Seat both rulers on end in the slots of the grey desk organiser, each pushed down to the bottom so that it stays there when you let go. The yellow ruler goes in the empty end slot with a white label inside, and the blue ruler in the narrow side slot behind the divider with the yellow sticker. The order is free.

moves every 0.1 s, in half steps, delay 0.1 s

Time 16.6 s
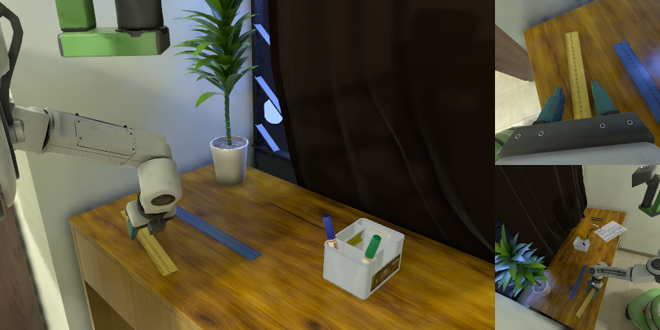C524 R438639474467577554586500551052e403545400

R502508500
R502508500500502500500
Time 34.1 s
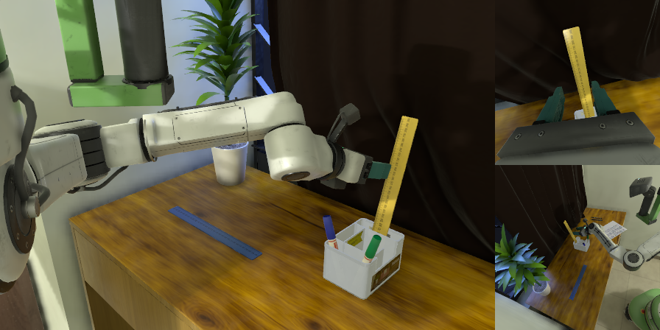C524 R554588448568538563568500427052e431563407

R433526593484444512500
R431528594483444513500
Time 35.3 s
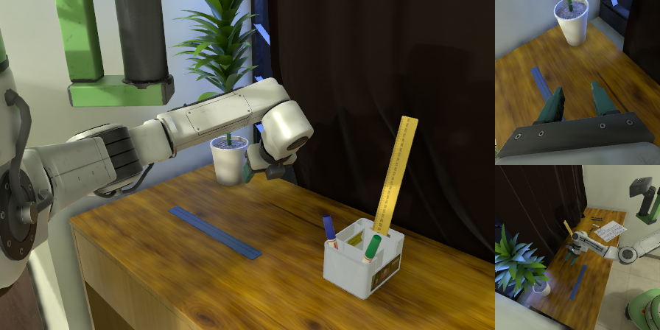C524 R499614486472574561591500542052e443567407

R415568480488458493500
R422572476490464494500
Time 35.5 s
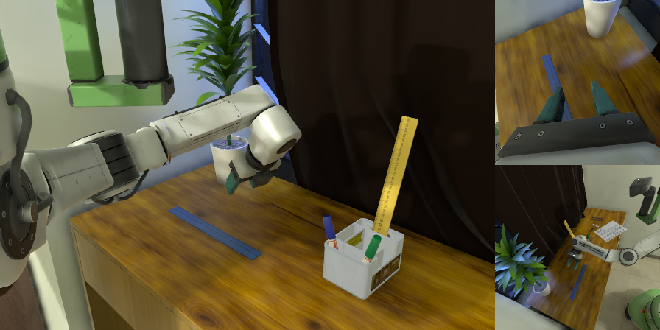C524 R492619484466577554584500553052e442569406

R443572477493476496500
R463566483497488497500
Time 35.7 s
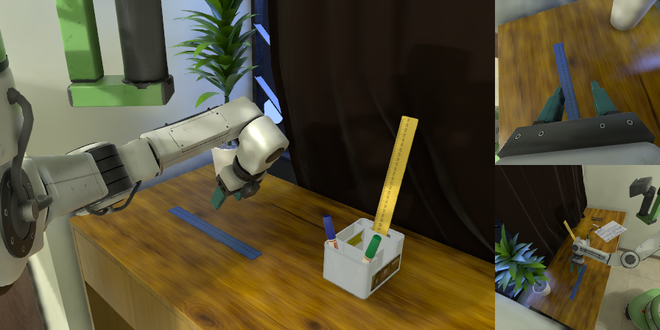C524 R483627482461580546576500565052e439573405

R481552490500494498500
R493534496
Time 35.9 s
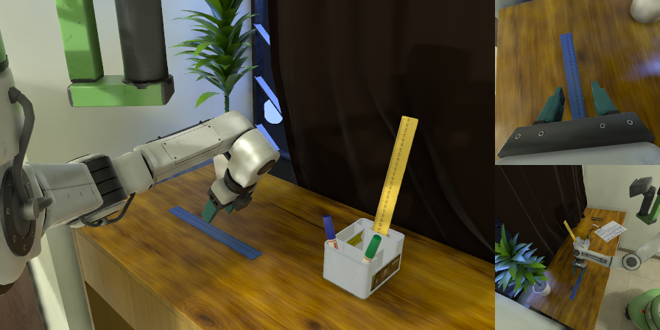C524 R479634480460581542573500569052e437577403

R498518499
hold
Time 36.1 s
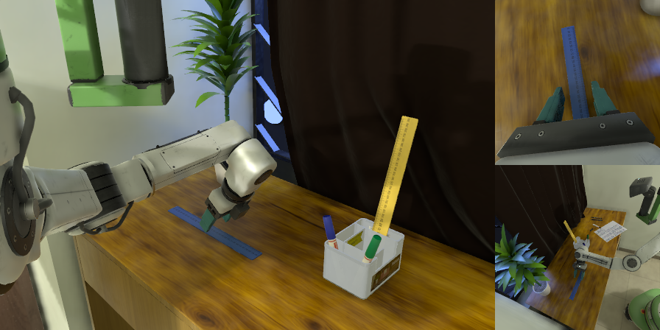C524 R478639479460581542572500569052e437579402

hold
hold
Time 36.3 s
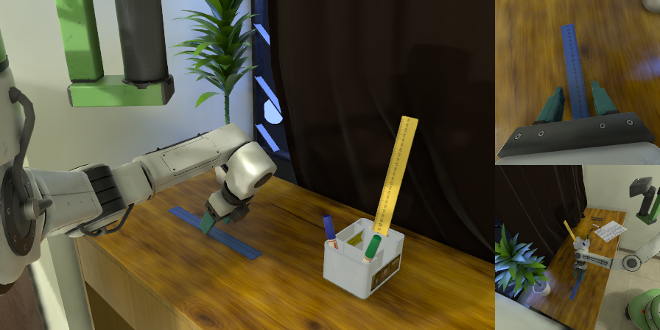C524 R478639479460581542572500569052e437579402

hold
hold
R500498500
hold
R500498500
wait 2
R500500500
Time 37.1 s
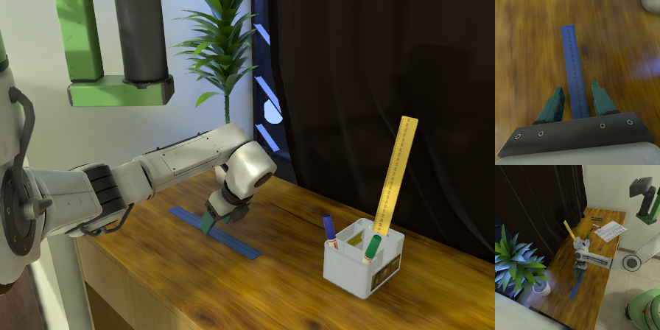C524 R478639479460581542572500569052e437579402

R500504498
R498506499
R497508497
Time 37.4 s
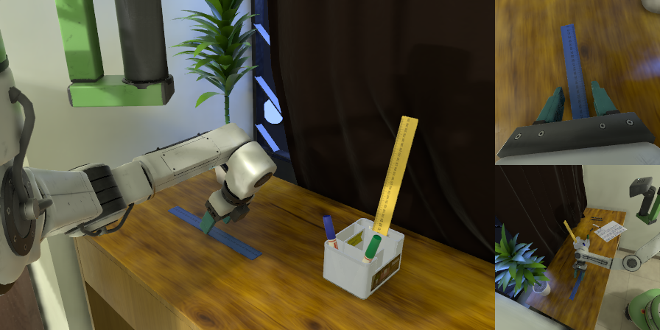C524 R478639479460581542572500569052e437579402

R498508499
R500510498
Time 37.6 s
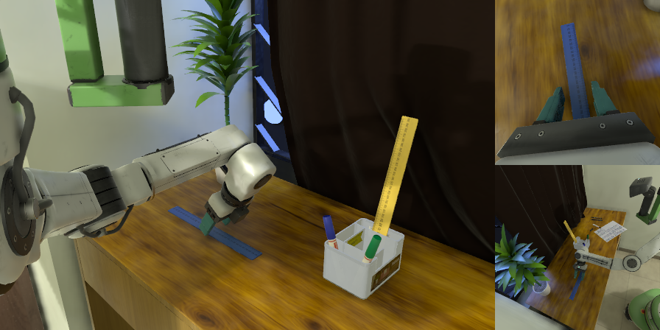C524 R477640479460581542572500569052e437580402

R500512498
R500512498
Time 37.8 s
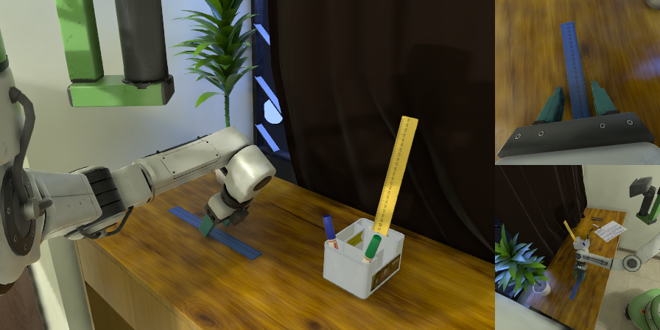C524 R477641479460581542572500569052e437580401

R500510500
R500500500
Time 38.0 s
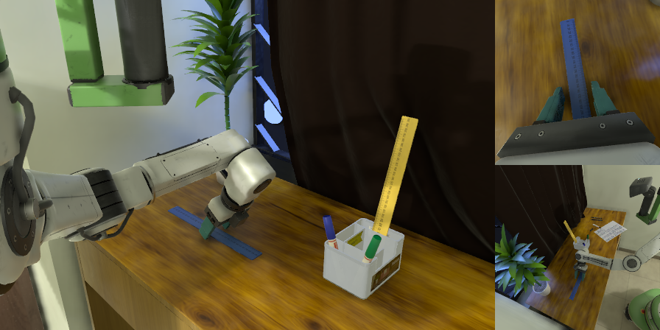C524 R477642479460581542572500569052e438581401

hold
hold
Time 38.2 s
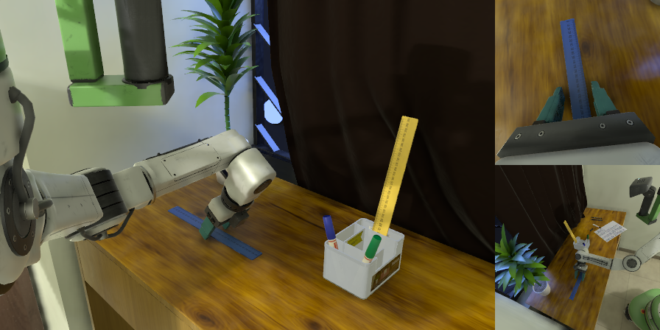C524 R477642479460581542572500569052e438581401

hold
hold
hold
R500500500500500500475
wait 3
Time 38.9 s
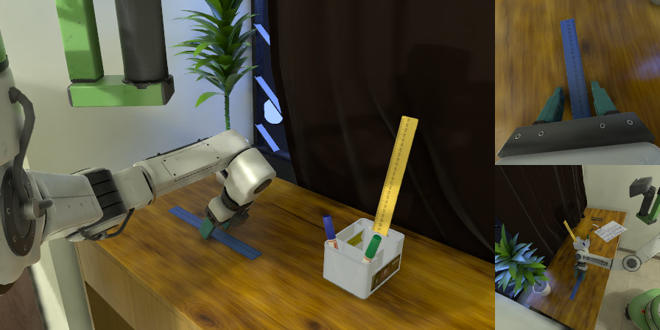C524 R477642479460581542572500569050e438581401

hold
hold
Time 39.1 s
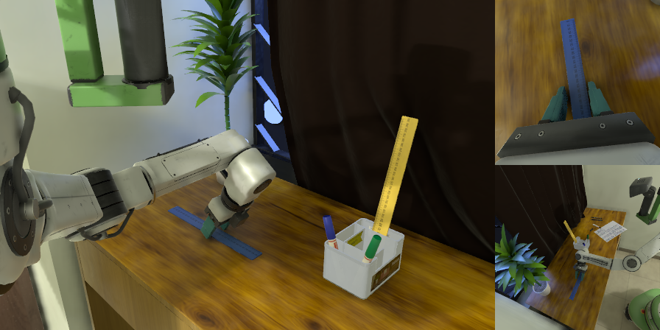C524 R477642479460581542572500569036e438581401

hold
hold
